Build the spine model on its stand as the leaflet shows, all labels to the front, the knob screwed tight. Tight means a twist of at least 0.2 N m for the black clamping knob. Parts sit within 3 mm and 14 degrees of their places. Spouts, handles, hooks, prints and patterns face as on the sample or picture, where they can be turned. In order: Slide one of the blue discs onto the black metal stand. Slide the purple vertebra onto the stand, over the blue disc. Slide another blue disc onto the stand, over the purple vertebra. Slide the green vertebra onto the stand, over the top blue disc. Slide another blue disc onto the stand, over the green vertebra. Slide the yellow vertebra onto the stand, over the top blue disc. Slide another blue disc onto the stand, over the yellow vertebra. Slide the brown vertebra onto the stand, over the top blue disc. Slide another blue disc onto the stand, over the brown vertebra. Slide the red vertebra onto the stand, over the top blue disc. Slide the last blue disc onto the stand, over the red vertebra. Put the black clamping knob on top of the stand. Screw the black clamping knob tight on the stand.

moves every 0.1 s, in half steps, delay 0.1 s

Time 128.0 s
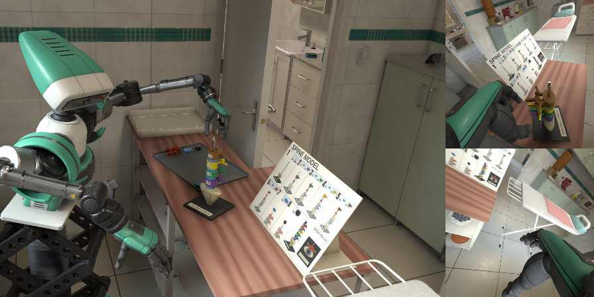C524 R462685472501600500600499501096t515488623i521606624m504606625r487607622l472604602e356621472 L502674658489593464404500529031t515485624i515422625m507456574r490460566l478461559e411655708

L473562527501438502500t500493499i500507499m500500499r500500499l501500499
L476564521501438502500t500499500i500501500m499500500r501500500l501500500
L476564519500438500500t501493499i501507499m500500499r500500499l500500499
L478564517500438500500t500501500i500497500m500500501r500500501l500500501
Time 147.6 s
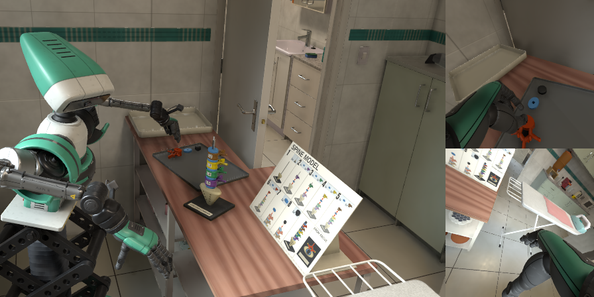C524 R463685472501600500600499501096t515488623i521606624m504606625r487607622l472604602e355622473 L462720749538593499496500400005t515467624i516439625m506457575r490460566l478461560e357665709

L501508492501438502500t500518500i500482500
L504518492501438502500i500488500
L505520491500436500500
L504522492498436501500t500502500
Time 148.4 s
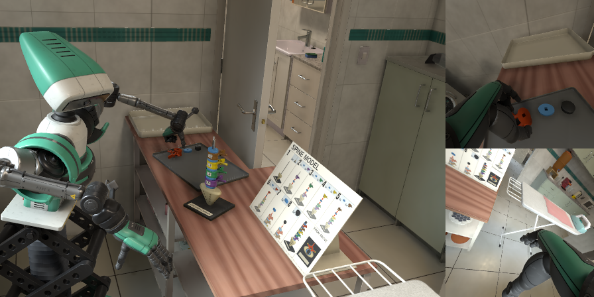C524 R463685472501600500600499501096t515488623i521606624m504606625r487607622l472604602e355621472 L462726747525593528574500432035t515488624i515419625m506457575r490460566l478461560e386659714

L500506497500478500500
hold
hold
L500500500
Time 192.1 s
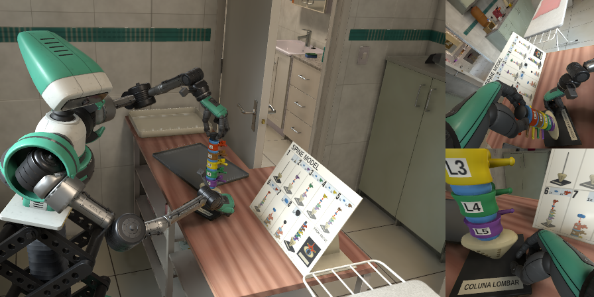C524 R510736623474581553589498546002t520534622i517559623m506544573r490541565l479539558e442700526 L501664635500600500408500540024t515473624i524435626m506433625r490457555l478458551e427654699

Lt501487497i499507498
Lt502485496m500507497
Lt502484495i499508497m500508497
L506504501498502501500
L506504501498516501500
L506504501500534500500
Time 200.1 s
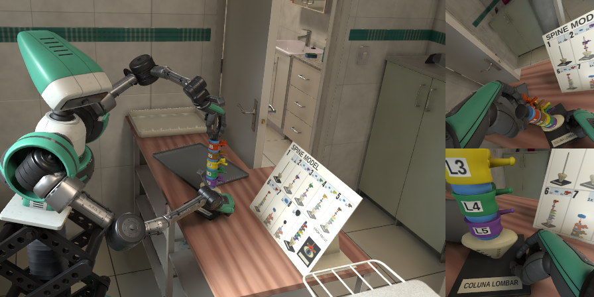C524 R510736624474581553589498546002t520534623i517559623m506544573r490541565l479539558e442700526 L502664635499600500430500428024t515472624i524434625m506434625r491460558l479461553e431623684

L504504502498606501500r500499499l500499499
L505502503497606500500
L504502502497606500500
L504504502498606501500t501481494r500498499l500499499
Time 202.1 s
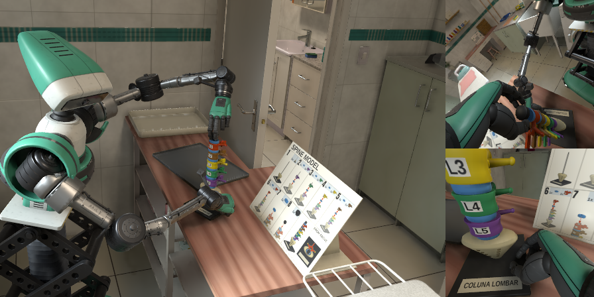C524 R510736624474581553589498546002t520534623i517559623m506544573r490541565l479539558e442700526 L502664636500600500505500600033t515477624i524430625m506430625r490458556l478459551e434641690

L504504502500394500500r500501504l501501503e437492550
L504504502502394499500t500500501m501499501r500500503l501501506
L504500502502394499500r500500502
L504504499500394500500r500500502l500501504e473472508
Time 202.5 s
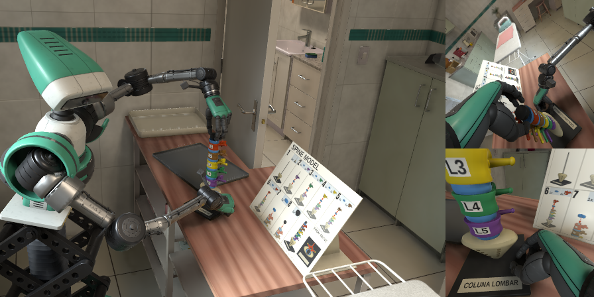C524 R510736624474581553589498546002t521534623i517559623m506544573r490541565l479539558e442699526 L501664636499600501437499577038t515480624i524427625m506427625r490460562l479460555e422639700

L507502499500394500500r500500502l500500502
L507502499500394500500r500500502
L507500499502392499500r500500502
L506502501503392500500e538454452
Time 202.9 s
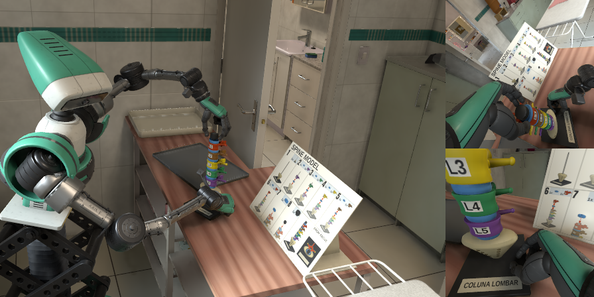C524 R510736624474581553589498546002t521534623i517559623m506544573r490541565l479539558e442700526 L501664635499600500401499514038t515480625i524427625m507427626r490460564l478461559e420634699

L506502501501392502500
L506502501501394502500e550454428
L506504501501398502500
L506502501502408503500e542464424
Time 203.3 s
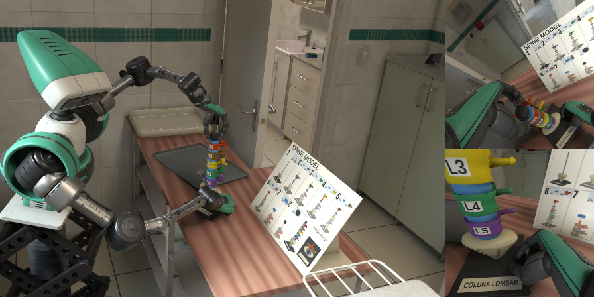C524 R510736624474581553589498546002t521534623i517559623m506544573r490541565l479539558e442700526 L502664635500600499418500443038t515480625i524427625m507427626r490460566l478461559e428625688

L506504501502426503500e528464432
L504502502501448502500e512460444
L504502502501472502500
hold
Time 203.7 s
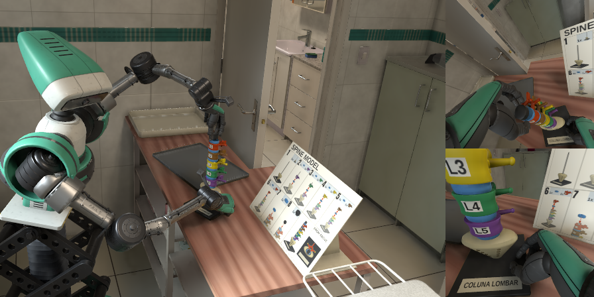C524 R510736624474581553589498546002t521534623i517559623m506544573r490541565l479539558e442700526 L502664635500600500458500409038t515480625i524427625m507427626r490460566l478461559e434618675

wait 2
L506502501500500500500
hold
Lt500494500i499505500m500506500
L504504502i499510500
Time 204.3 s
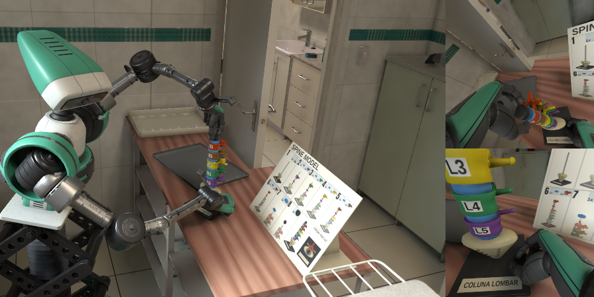C524 R510736624474581553589498546002t521534623i517559623m506544573r490541565l479539558e442700526 L502664635500600500463500407038t515480625i524427625m507427626r490460566l478461559e434616673

L504504502498502501500t500495500i500505500m500506500
L506504501498504501500t500495500m500506500
L504504499498510501500t500496499i500502499m500502499
L504504499500522500500t501489497i499506498m499505497r500499498l500500498
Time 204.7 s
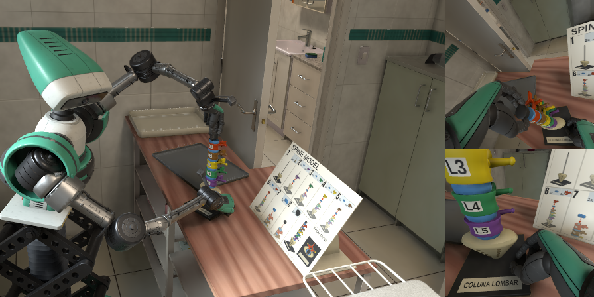C524 R510736624474581553589498546002t521534623i517559623m506544573r490541565l479539558e442700526 L502664635500600500462500408027t515474625i524433625m507433626r490460566l478461559e434617674

L506504501500544500500t501487496i499508498m499507497r500500497l501500497
L506502501500568500500e465508553
L505502503498588501500i499508499m500507498r500500497l501499497
L504502502498600501500t500488497r500500497
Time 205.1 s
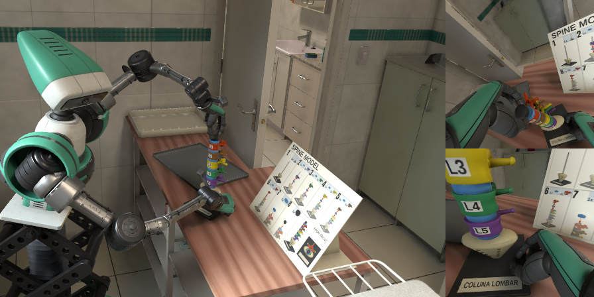C524 R510736624474581553589498546002t521534623i517559622m506544573r490541565l479539558e442700526 L502664635500600500437500423024t516472624i524434625m506433625r490460563l479461557e430618680

L504502502498604501500r500500497l500500498e451544574
L504504502498606501500t500485496i499508498m500507498r500500497l500500498
L504504502498606501500t500486497i499507498l500500498e461548554
L504504502497606500500t501484495i499508497m500508497r499499498l500499498
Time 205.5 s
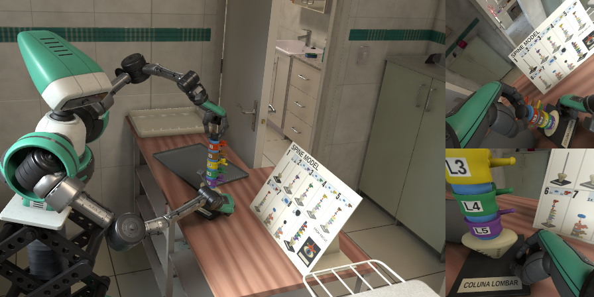C524 R510736624474581553589498546002t521534623i517559622m506544573r490541565l479539558e442700526 L502664635499600500401499484024t515473624i524435625m506434625r491460559l479460554e421626695

L504502502497608500500t501482495i498509498r499499498l500499498
L504504502498608501500t501481494i498509497m500509496e503530510
L506502501500608500500r500499499l500499499
L506502501500606500500
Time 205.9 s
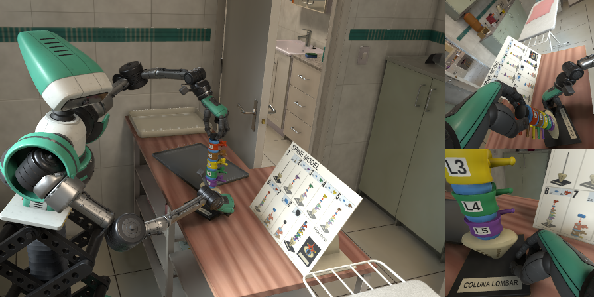C524 R510736624474581553589498546002t521534623i517559622m506544573r490541565l479539558e442700526 L501664636499600500417499556023t515472624i523435625m506434625r490459557l478459552e418634701

L506502501497606500500
L506502501498608501500m501508497r500498499
L506502501498606501500e570506440
L504502499500600500500
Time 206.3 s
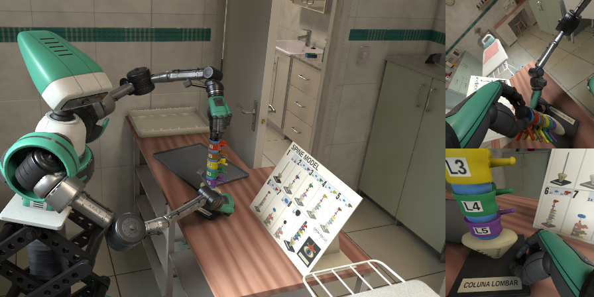C524 R510736624474581553589498546002t521534623i517559622m506544573r490541565l479539558e442700526 L501664636500600500477500597023t516472624i523435625m506434625r490458556l478458551e428638695

L504502499500584500500t500490498i499505499m500504499r500501500
L504500499501564502500t499500500i499500500m499500500e544494443
L504500499501532502500t500501500i500499500m499499500
L504502499501494502500t499501500i500498500m500498500
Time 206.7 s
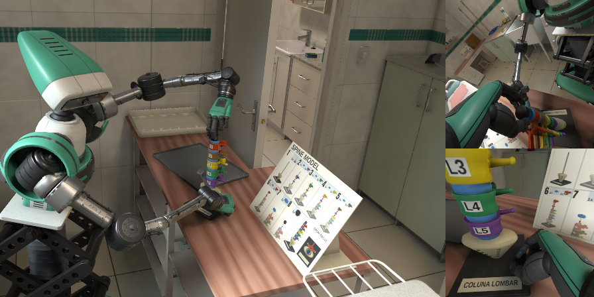C524 R510736624474581553589498546002t521534623i517559622m506544573r490541565l479539558e442700526 L502664636500600499535501594025t516474625i523434625m506434625r490458556l478458551e439638683

L504504502503458500500t499500500i500498500m500497500
L502502503503430500500t499501499i500497500m500497500
L502502503501412502500t500504499i500495500m500495500r500502502l501502502e437494565
L504504502500400500500r500501506l500501503
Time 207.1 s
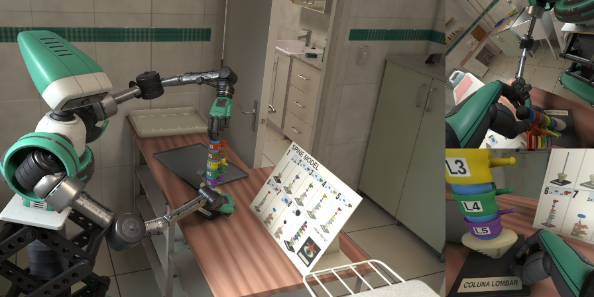C524 R510736624474581553589498546002t521534623i517559622m506544573r490541565l479539558e442700526 L502664636500600500513500599031t515477625i523432625m506431625r490458556l478458551e435638688

L504502502500394500500r500501505l500502506
L503504500500392500500i501499500e438484541
L506502501500394500500r500500502l500500502
L506502501500394500500i500499500r500500502l501500502
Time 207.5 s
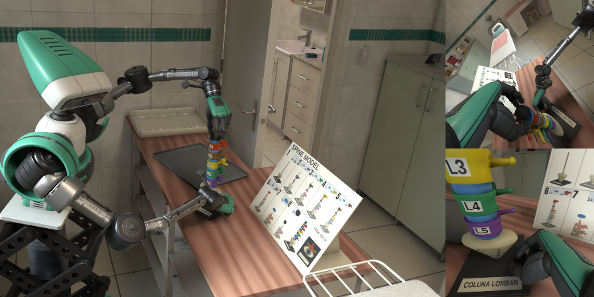C524 R510736624474581553589498546002t521534623i517559622m506544573r490541565l479539558e442700526 L501664636499600500444499583038t515480624i523428625m506427625r490460561l478461557e422636699

L506502501500394500500r500500502
L506502501500392500500r500500502l500500502
L506502501503392500500r500500502l500500501e515450468
L507502499503392500500r500500502
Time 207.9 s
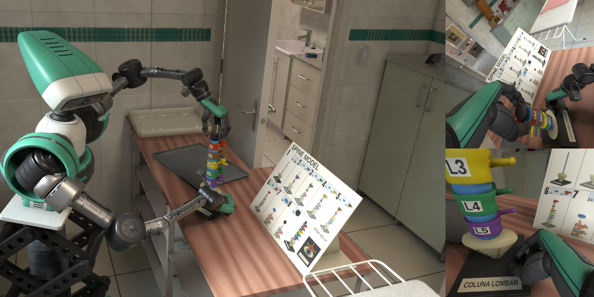C524 R510736624474581553589498546002t521534623i517559622m506544573r490541565l479539558e442700526 L501664635499600499403500523039t516480624i523427625m506427625r490460564l479461559e418631699

L507502499503392500500e539444439
L506504501501392502500
L507502502501396502500e548456422
L506502501501402502500
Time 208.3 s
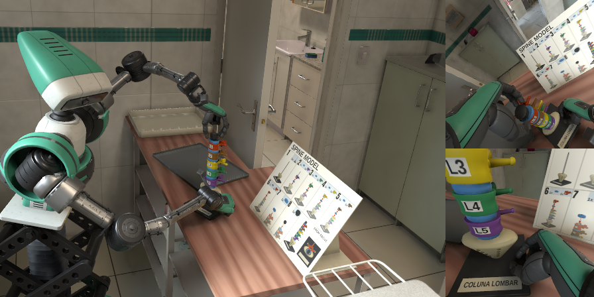C524 R510736624474581553589498546002t521534623i517559622m506544573r490541565l479539558e442700526 L502664635500600499413500450039t516480624i523427625m506427625r490460566l479461559e424621689

L506500501504416502500
L504504502502436503500
L504504502501460502500
L504504502501482502500
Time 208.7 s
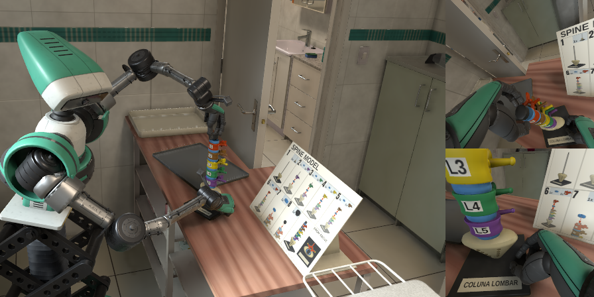C524 R510736624474581553589498546002t521534623i517559622m506544573r490541565l479539558e442700526 L502664635500600500456500410039t516480624i523427625m506427625r490460566l479461559e433616675

hold
hold
hold
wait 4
L506504501t499496500i500505500m500505500
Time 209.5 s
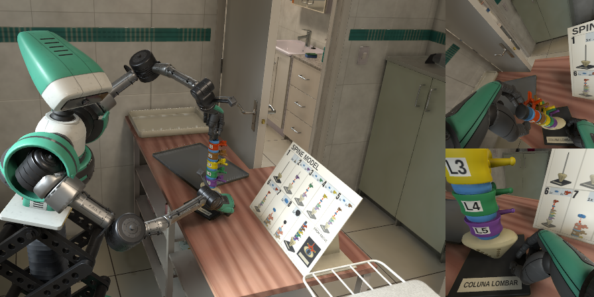C524 R510736624474581553589498546002t521534623i517559622m506544573r490541565l479539558e442700526 L502664635500600500463500407039t516480624i523427625m506427625r490460566l479461559e434616673

L506504501498502501500t499490500i500511500m500510500
Lt500498500i500501500m500501500
L506502501498506501500t501494499i500501499m500502499r500500498l500500499e494494502
L504502499500516500500t501488497i499504498m500505497r500500497l500500497
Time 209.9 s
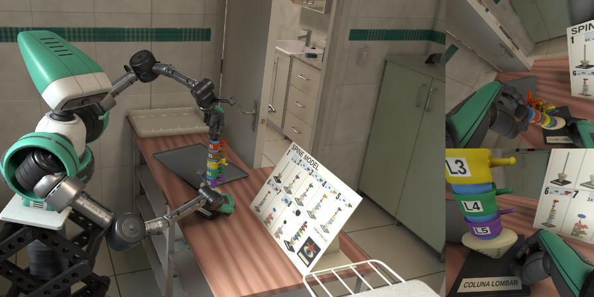C524 R510736624474581553589498546002t521534623i517559622m506544573r490541565l479539558e442700526 L502664635499600500461500408028t515474624i523431625m506431625r490460565l479461559e434616673

L506502501500532500500t501484496i499507498m500507497l501500497
L506502501499556498500t501489497i499505499m500506498r500500497
L505502503497578500500t501487497i499507499m500508498r500500497l501499498
L505502503498596501500l500500498e453526576
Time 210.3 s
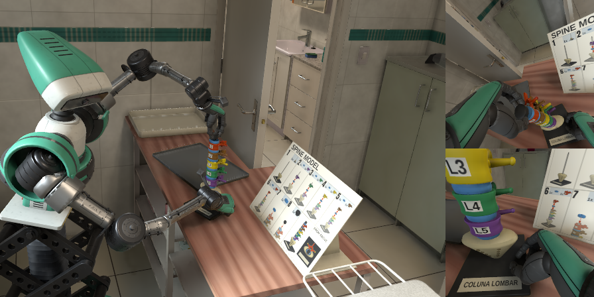C524 R510736624474581553589498546002t521534623i517559622m506544573r490541565l479539558e442700526 L502664635500600500437500423025t516472623i523433625m506432624r490460562l479461556e431617678

L506502501498604501500t501486496i500508498m500509497r500500497l500500498
L506504501500606500500t500483495l500500498
L504504502497606500500r500499497l500499498e459550561
L506504501497608500500t501482495i499508499m500509498l500499498
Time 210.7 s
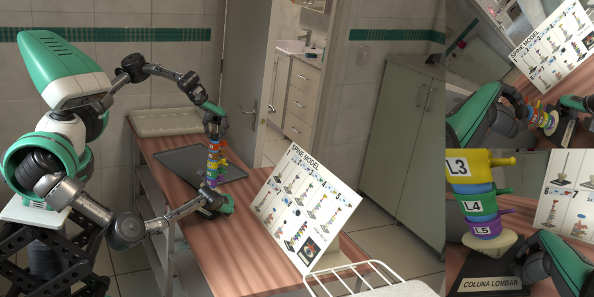C524 R510736624474581553589498546002t521534623i517559622m506544573r490541565l479539558e442700526 L502664635500600500401500484024t515472624i524434625m506433624r491460559l479460553e422624693

L506502501498608501500
L506504501500608500500i499507498r499499499l500499499
L506504501500608500500
L506504501497606500500e530524489
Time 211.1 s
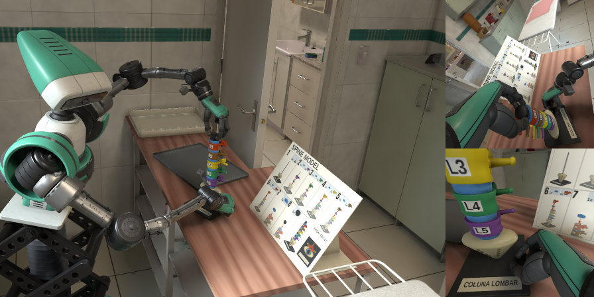C524 R510736624474581553589498546002t521534623i517559622m506544573r490541565l479539558e442700526 L501664635500600500417499556024t515473624i524435625m505434625r490458557l478459551e418633700

L506504501498608501500r500499499
L506504501498608501500
L504502499498608501500e565504446
L504502499500602500500
